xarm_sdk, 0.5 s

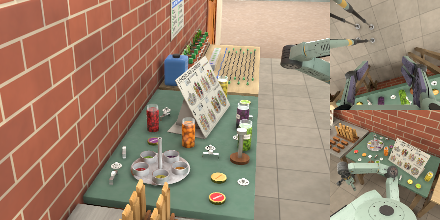R 128 413 248, -1 0 -100, -3 100 0, 84. Base. Camera -58 2013 848, 51 -76 -40, -83 -55 -1
arm.set_servo_cartesian([128.0, 412.8, 248.4, -179.8, -0.4, -178.2])
arm.set_gripper_position(595)
base.move(0.0, 0.0, 0.0)

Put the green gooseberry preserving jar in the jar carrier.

arm.set_servo_cartesian([242.2, 459.6, 225.4, -179.6, 0.0, -177.0])
